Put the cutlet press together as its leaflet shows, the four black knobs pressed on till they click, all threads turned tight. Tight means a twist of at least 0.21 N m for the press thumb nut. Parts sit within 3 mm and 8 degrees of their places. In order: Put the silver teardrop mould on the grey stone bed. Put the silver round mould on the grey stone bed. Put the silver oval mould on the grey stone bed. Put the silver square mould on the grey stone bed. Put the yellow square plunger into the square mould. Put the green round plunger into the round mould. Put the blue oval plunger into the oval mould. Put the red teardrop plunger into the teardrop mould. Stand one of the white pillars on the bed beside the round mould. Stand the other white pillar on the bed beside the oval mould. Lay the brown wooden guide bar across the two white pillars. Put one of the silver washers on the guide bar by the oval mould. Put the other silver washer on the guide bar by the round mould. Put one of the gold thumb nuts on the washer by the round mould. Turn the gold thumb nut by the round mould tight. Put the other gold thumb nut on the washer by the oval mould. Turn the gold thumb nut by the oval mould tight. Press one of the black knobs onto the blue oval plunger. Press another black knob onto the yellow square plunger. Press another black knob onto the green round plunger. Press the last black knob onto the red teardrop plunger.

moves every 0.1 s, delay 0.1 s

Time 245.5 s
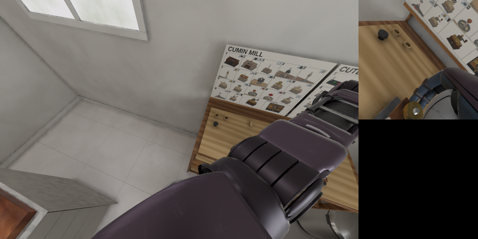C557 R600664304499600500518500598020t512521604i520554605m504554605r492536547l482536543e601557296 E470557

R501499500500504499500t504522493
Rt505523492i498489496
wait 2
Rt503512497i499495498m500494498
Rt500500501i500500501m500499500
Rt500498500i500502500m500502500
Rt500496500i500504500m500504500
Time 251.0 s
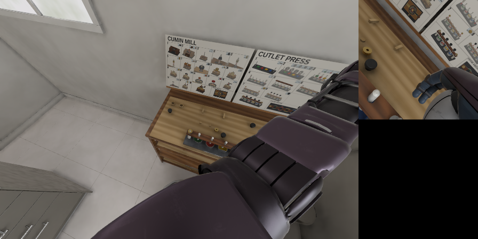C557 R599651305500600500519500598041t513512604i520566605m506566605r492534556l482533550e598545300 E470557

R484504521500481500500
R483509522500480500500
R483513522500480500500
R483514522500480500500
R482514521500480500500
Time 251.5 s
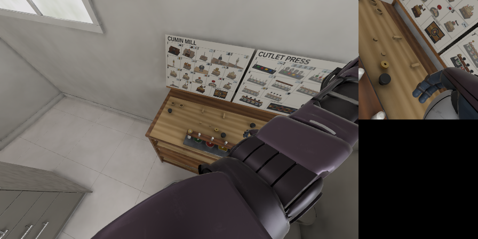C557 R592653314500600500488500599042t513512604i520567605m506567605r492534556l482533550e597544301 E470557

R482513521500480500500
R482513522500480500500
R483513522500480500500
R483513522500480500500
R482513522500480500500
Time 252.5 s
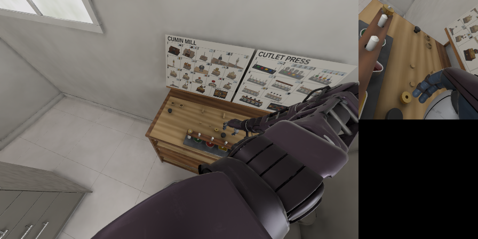C557 R576667336499600500428499569042t513512604i520567605m506567605r492534556l482533550e599561298 E470557

R483515520500480499500
R483519520499480499500
R484524519499481499500
R488526514500485499500
R492525508500491500500
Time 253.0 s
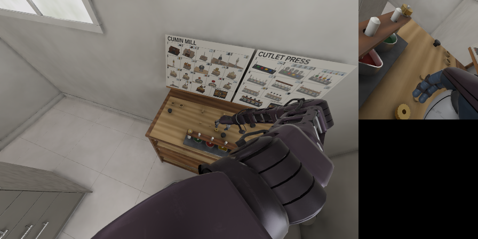C557 R568677347500600500408500540042t513512604i520567605m506567605r492534556l482533550e590581302 E470557

R496516503500496500500
hold
R499501499
hold
hold
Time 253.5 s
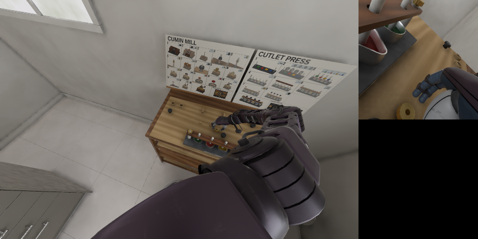C557 R567683348500600500406500535042t513512604i520567605m506567605r492534556l482533550e587587303 E470557

R498504500
R496509500501499500500
R496513500
R498513500
R499509500
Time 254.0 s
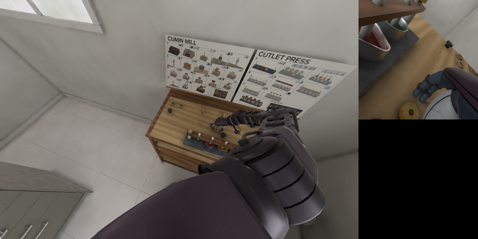C557 R566687349500600500406500534042t513512604i520567605m506567605r492534556l482533550e583592303 E470557

hold
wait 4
R500500499
Rm499500500
hold
Rm499499500
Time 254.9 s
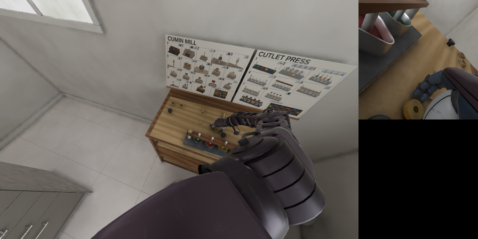C557 R566688349500600501406500534042t513512604i520567605m505567605r492534556l482533550e582593303 E470557

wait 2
Rt500505500i500495500m500495500
hold
Ri500495500
Rt500504500i500495500m500495500
Rt500504500i500495500m500495500
Rt500504500i500495500m500495500
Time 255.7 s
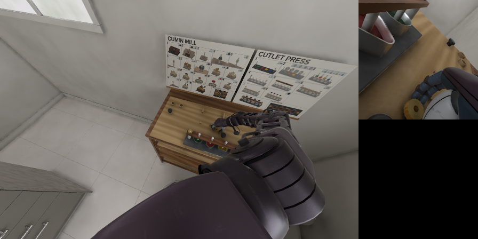C557 R567688349500600500406500534032t513516605i520560605m505562605r492534556l482533550e582593303 E470557

Rt500505500i500495500m500495500
Rt500505500i500495500m500495500
Rt500506500i500495500m500495500
Rt500507500i500499500m500495500
Rt500502500m500494500
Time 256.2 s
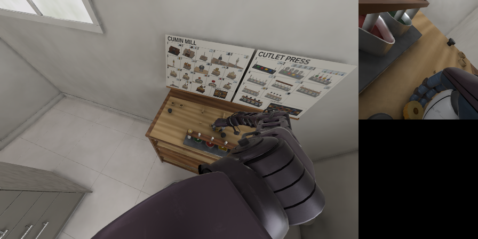C557 R567688349500600500406500534024t513518605i520554606m505555606r492534556l482533550e582593303 E470557

Rt500507498i499497499m500498499
Rt501513497i499493499m500496498r500500498l500500499
Rt501519495i499492498m500494497l500500498
Ri499492498m500493497r500500497
R498500499t501518495i499491497m500492497l501500498
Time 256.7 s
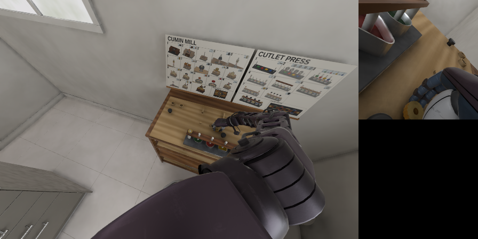C557 R567688349500600500406500534021t512520605i520553606m505554605r492534554l482533548e582593303 E470557

Rr500500498l501500498
Rt502518495r500500498
Rr500500498l500500498
R499498499
R499490498r500500498l500500498
R502481497
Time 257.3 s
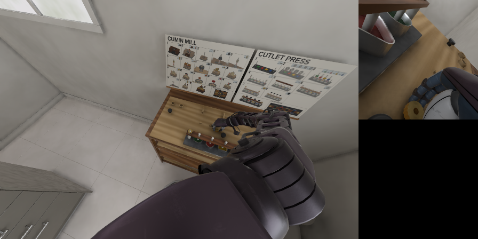C557 R566688348500600500406500534021t512520605i521553605m505554605r492534551l482533545e583591303 E470557

R507472490
R513469481t503517496r500501498l500501499
R518468473
R522471468
R525473465
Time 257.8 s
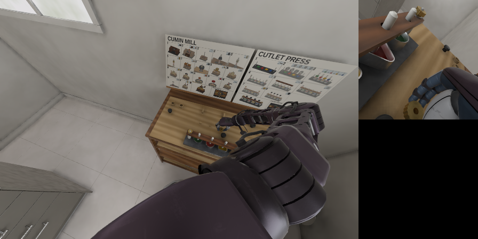C557 R572675341500600501406500534021t512520605i521553605m505554605r492534548l482534544e596573299 E470557

R527474462r499501499l500501499
R529474461
R529474460
R529475460
R529476460
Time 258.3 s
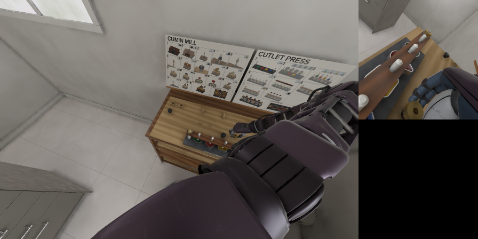C557 R586662322500600501406500534021t513520605i521553605m505554605r491535547l482535543e599554298 E470557

R529480460
R527486462
R520499470
R513508480
R505509491
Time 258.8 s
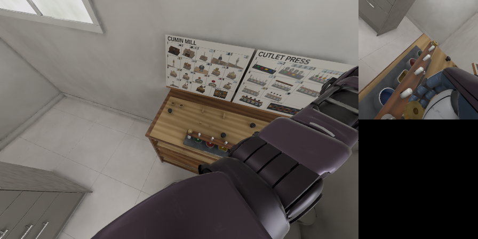C557 R599656305500600501406499534021t513520605i521553605m505554605r491535547l482535543e600551298 E470557

R501504497t503518495i498491497r500501500
hold
hold
hold
hold
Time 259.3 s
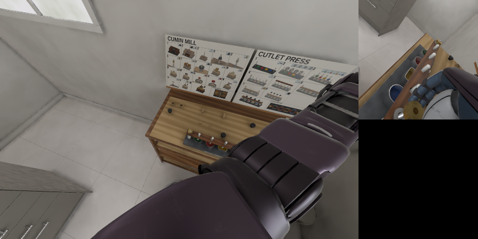C557 R600658304500600500406500534021t513520605i521553605m505554605r491536547l482535543e600552298 E470557

hold
R498500501
hold
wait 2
R498504499
R497509499499500500500
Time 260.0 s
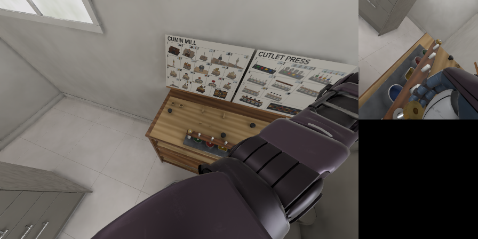C557 R600659304500600500406500534021t513520605i521553605m505554605r491536547l482535543e600553297 E470557

R497513499
R498514500
R498510500
hold
hold
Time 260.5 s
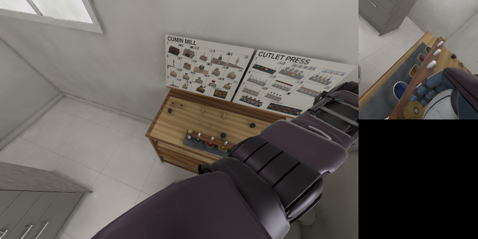C557 R599664304500600500406500534021t513520605i521553605m505553605r491536547l482535543e600558296 E470557

hold
R499501500500517499500
R499501500500534499500
R498501500500550500500
R498501500500557500500
